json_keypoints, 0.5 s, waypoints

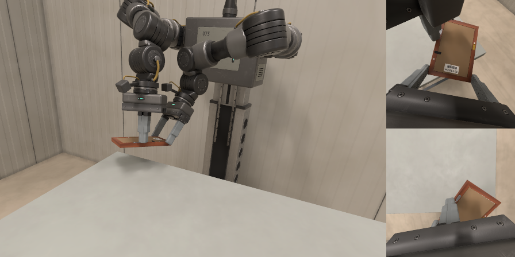R 633 41 925, 19 13 -97, 31 -95 -7, 0. L 539 32 896, 61 -12 -78, -44 -88 -20, 99. Camera 1044 426 1161, -82 -46 -34, -51 85 8
{"right": {"points": [609.8, 25.1, 1041.3, 630.0, 50.6, 925.3, 636.3, 31.6, 924.0]}, "left": {"points": [465.8, 46.8, 990.2, 512.6, -20.4, 884.2, 565.0, 84.0, 908.2]}}

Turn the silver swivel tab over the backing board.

{"right": {"points": [607.0, 16.3, 1038.0, 624.2, 40.8, 921.4, 635.3, 23.9, 921.2]}, "left": {"points": [465.2, 47.0, 990.5, 514.6, -16.0, 885.7, 562.5, 79.8, 907.7]}}
